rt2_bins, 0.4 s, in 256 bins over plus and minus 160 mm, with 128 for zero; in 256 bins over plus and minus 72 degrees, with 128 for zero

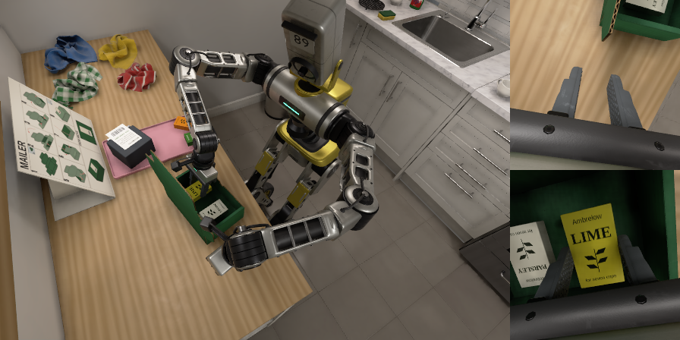R 482 -46 58, 24 0 -97, 1 -100 1, 51. L 572 221 179, 0 -37 -93, -100 1 0, 30. Base. Camera 700 410 864, -43 -39 -81, -75 66 7

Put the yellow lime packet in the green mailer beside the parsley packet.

0 128 128 109 128 128 128 140 128 128 128 128 128 128 185 128 128 128
